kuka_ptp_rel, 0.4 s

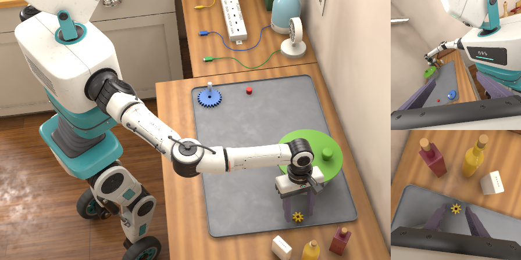R joints 44 89 -47 55 -100 85 81, 287 -784 945, -8 -19 -98, -91 42 0, 60. L joints 86 38 -45 93 -38 91 -64, 349 53 1299, -40 -80 -44, -75 56 -34, 128. Torso joints 391. Base. Camera -345 -1171 2299, 36 49 -79, 76 -65 -6

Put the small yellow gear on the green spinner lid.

R: PTP_REL {A1 -1.30, A2 -0.26, A3 -1.06, A4 -0.15, A5 1.15, A6 -2.02, A7 0.37}
R: GRIP(40.7)
